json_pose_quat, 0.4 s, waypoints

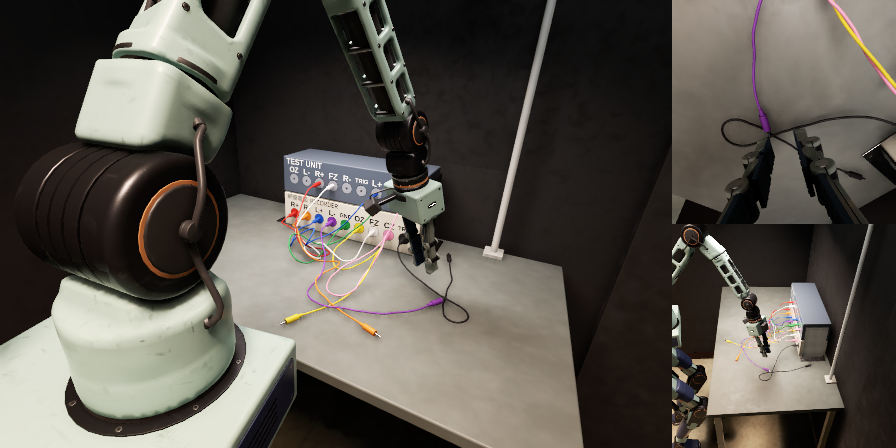R 501 -212 104, 25 -23 -94, 67 74 0, 26. Base. Camera -157 -224 444, 88 28 -39, 31 -95 3
{"arm": {"position": [0.501, -0.212, 0.104], "rotation": [0.159, 0.354, 0.920, -0.062], "gripper": 0.026}, "base": [0.000, 0.000, 0.000]}

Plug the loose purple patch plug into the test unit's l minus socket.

{"arm": {"position": [0.492, -0.244, 0.087], "rotation": [0.156, 0.394, 0.903, -0.074]}}
